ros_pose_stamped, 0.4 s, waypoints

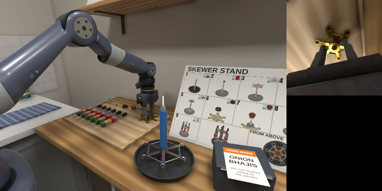R 668 -42 940, 0 -1 -100, 100 0 0, 45. Base. Camera 103 -505 1272, 72 63 -30, 64 -76 -5
pose: {position: {x: 0.6680, y: -0.0416, z: 0.9402}, orientation: {x: 0.708, y: 0.706, z: -0.004, w: 0.001}}
gripper: {position: 0.0451}
base: {forward: 0.0000, left: 0.0000, turn_left: 0.000}

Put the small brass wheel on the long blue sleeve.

pose: {position: {x: 0.6678, y: -0.0415, z: 0.9403}, orientation: {x: 0.708, y: 0.706, z: -0.003, w: 0.002}}
gripper: {position: 0.0187}
base: {forward: 0.0001, left: 0.0002, turn_left: 0.000}
